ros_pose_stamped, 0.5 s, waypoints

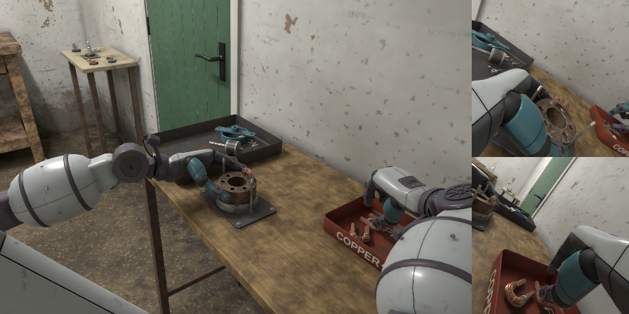R 829 -188 55, 27 41 -87, 37 79 49, 13, tips 22 33 154, 23 80 155, 9 54 93. L 650 85 48, 40 -82 -41, -90 -44 -2, 86, tips 25 -5 154, 31 -112 155, 8 -112 154. Camera 194 -507 532, 54 69 -48, 79 -61 1
right_pose: {position: {x: 0.8295, y: -0.1878, z: 0.0552}, orientation: {x: 0.217, y: 0.943, z: 0.238, w: 0.088}}
right_gripper: {position: 0.0133}
right_thumb: {thumb_x: 0.0223, thumb_y: 0.0332, thumb_z: 0.1539}
right_index: {index_x: 0.0231, index_y: 0.0800, index_z: 0.1549}
right_middle: {middle_x: 0.0090, middle_y: 0.0540, middle_z: 0.0929}
left_pose: {position: {x: 0.6504, y: 0.0852, z: 0.0484}, orientation: {x: 0.710, y: -0.449, z: 0.464, w: 0.283}}
left_gripper: {position: 0.0860}
left_thumb: {thumb_x: 0.0250, thumb_y: -0.0053, thumb_z: 0.1537}
left_index: {index_x: 0.0311, index_y: -0.1117, index_z: 0.1549}
left_middle: {middle_x: 0.0081, middle_y: -0.1118, middle_z: 0.1541}

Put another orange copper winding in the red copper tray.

right_pose: {position: {x: 0.7917, y: -0.1170, z: 0.0879}, orientation: {x: 0.364, y: 0.894, z: 0.262, w: -0.013}}
right_gripper: {position: 0.0109}
right_thumb: {thumb_x: 0.0213, thumb_y: 0.0362, thumb_z: 0.1529}
right_index: {index_x: 0.0236, index_y: 0.0792, index_z: 0.1550}
right_middle: {middle_x: 0.0089, middle_y: 0.0539, middle_z: 0.0929}
left_pose: {position: {x: 0.6516, y: 0.0851, z: 0.0385}, orientation: {x: 0.716, y: -0.442, z: 0.456, w: 0.290}}
left_gripper: {position: 0.0713}
left_thumb: {thumb_x: 0.0254, thumb_y: -0.0544, thumb_z: 0.1457}
left_index: {index_x: 0.0292, index_y: -0.0817, index_z: 0.1530}
left_middle: {middle_x: 0.0055, middle_y: -0.0952, middle_z: 0.1530}
